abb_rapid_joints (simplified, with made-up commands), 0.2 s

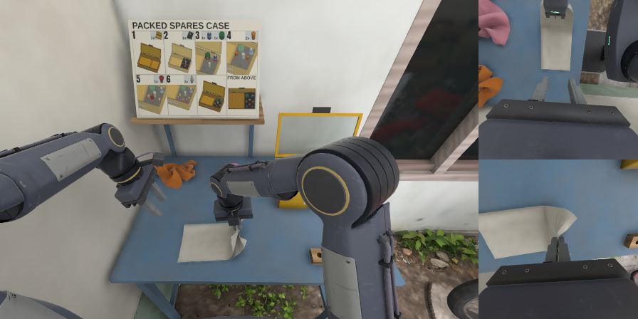R joints -44 44 -11 98 -18 55 45, 411 7 91, 1 -12 -99, 3 -99 12, 3. L joints -54 11 -63 103 7 72 -101, 391 223 233, 0 -30 -96, -100 0 0, 40. Torso joints 476. Base. Head 0 41. Camera 56 1 697, 75 0 -66, 0 -100 0
T_ROB_R: MoveAbsJ [-43.5,44.1,-11.0,97.7,-17.5,55.3,44.9], v10, fine, tool0;
T_ROB_R: g_MoveTo 2.6;
T_ROB_L: MoveAbsJ [-54.0,11.2,-62.7,102.9,7.5,71.7,-100.6], v10, fine, tool0;
T_ROB_L: g_MoveTo 40.2;
Set_torso [475.7];
Set_base [0.0,0.0,0.0];
Set_head [0.1,41.4];

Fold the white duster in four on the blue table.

T_ROB_R: MoveAbsJ [-45.3,45.0,-10.7,95.1,-17.1,58.2,46.1], v100, fine, tool0;
T_ROB_R: g_MoveTo 0.0;
Set_base [0.0,0.1,0.0];
